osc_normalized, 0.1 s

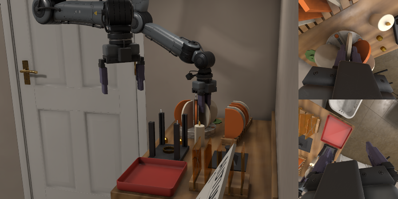R 160 -350 1120, 0 0 -100, -78 -62 0, 94. L 302 189 924, 0 0 -100, -69 -73 0, 19. Base. Camera 542 -1247 1310, -31 92 -23, 95 31 -3

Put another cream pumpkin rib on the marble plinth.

[0.000, 0.000, 0.000, 0.000, 0.000, 0.000, -1.00, 0.003, -0.001, 0.100, 0.000, 0.000, 0.000, 0.60, 0.000, 0.000, 0.000]
